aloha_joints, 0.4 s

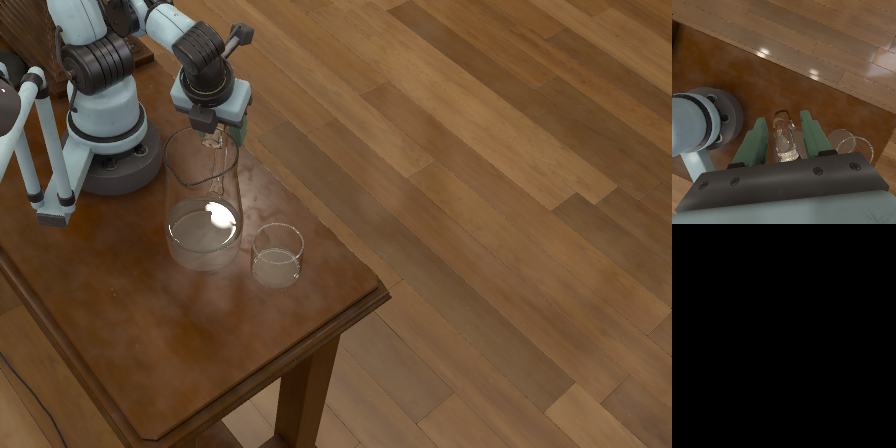R joints 37 -28 104 18 98 66, 193 -65 167, 7 33 -94, 98 -20 0, 46. Camera 323 -858 947, 5 64 -77, 99 6 12
[0.654, -0.496, 1.820, 0.315, 1.716, 1.145, 0.49]

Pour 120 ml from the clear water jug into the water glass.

[0.564, -0.544, 1.796, 0.223, 1.650, 1.215, 0.49]
